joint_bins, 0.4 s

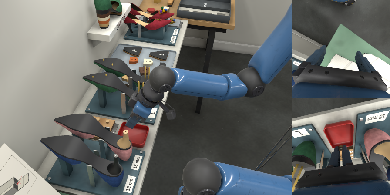R joints -8 20 91 -12 -89 28, 630 -187 61, 39 -16 -91, 38 93 0, 13. L joints -4 18 97 0 -114 4, 530 184 53, 0 0 -100, 0 100 0, 94. Torso joints 621. Camera 690 477 761, -12 -74 -66, -99 15 1

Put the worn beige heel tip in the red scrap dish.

128 124 113 128 147 132 1 128 128 128 128 128 128 255 128
